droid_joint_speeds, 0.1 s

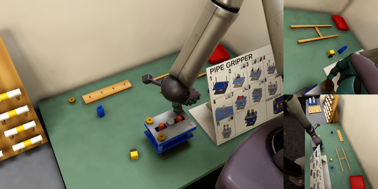R joints 14 53 29 123 82 -58 -16, 428 -31 125, 1 0 -100, 37 -93 0, 12, tips 12 28 123, 18 65 125, 7 43 72, -10 40 64, -21 39 57. Torso joints 827. Camera 64 433 807, 53 -43 -73, -63 -78 0

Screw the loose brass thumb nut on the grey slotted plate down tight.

[0.30, -0.09, -0.26, 0.44, -1.99, 0.46, -0.27, 0.88, 0.000, 0.000, 0.000, 0.000, 0.000, 0.000, 0.000, 0.000, 0.000, 0.000, 0.000, 0.000, 0.000, 0.000, 0.000, 0.007]
